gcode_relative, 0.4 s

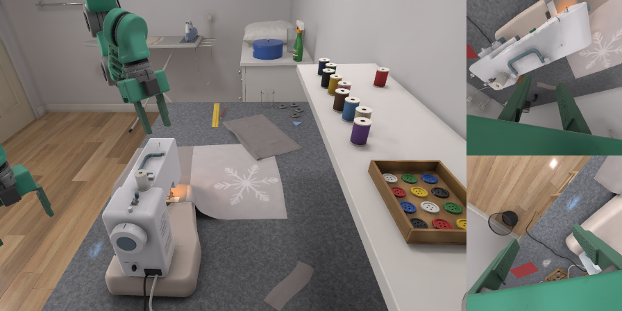R 229 -238 223, 0 0 -100, 0 100 0, 104. L 360 97 375, 26 -3 -97, 12 99 0, 46. Base. Camera 945 -314 738, -53 65 -55, 79 62 -3

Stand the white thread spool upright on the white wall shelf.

M100 (base) 40.2 -4.6 -10.9
